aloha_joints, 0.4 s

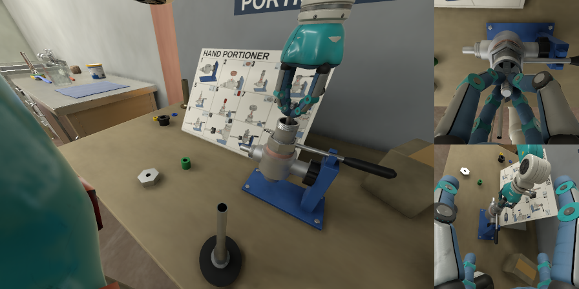R joints 65 56 -18 130 104 -70 112, 330 -83 1409, 17 83 -53, 94 -29 -16, 126, tips 0 -73 123, 72 0 123, 0 72 123, -72 0 123. L joints 78 46 -70 107 -94 90 40, 427 145 1136, 3 2 -100, 82 -58 2, 5, tips 0 11 122, 11 0 123, 0 -7 122, -7 0 123. Torso joints 630. Base. Head 44 35. Camera 137 61 1241, 59 57 -57, 70 -72 0
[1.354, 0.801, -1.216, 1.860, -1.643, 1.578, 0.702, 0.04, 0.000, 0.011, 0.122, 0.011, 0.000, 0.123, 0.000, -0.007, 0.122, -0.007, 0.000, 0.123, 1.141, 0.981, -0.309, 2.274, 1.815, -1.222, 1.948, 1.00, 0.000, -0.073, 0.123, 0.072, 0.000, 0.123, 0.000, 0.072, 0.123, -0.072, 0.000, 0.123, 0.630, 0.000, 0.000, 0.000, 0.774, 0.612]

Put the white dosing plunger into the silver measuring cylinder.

[1.344, 0.793, -1.227, 1.848, -1.646, 1.572, 0.694, 0.00, 0.000, -0.005, 0.112, -0.015, 0.001, 0.106, 0.001, 0.015, 0.106, 0.017, 0.000, 0.105, 1.142, 0.979, -0.311, 2.267, 1.815, -1.223, 1.943, 1.00, 0.000, -0.073, 0.123, 0.072, 0.000, 0.123, 0.000, 0.072, 0.123, -0.072, 0.000, 0.123, 0.629, 0.000, 0.000, 0.000, 0.774, 0.612]
